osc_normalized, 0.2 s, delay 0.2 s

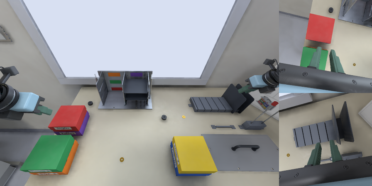R 577 -546 199, 42 1 -91, 0 -100 -1, 24. L 395 343 268, 38 0 -93, -2 -100 0, 24. Base. Head 0 44. Camera 154 0 593, 72 0 -70, 0 -100 0

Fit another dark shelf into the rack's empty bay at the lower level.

[0.000, 0.000, 0.000, 0.000, 0.000, 0.000, 0.57, 0.000, 0.000, 0.000, 0.000, 0.000, 0.000, 0.57, 0.018, -0.050, -0.001, 0.000, 0.000]
